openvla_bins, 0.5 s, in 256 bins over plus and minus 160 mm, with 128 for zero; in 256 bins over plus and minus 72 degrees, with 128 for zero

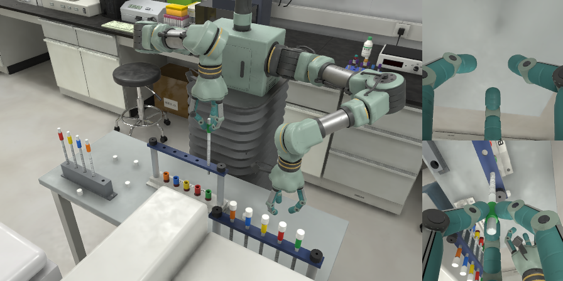R -5 -45 983, -1 83 55, 99 -7 14, 8, tips 0 -13 146, 10 5 147, -11 6 146. L 204 190 1015, -1 82 57, -13 -56 82, 38, tips 0 27 146, 23 -14 147, -24 -13 146. Base. Camera 831, 1 -82 -57

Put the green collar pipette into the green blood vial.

128 170 157 128 128 128 0 128 128 128 128 128 128 128 128 128 128 128 128 128 128 128 69 128 128 128 128 128 128 128 128 128 128 128 128
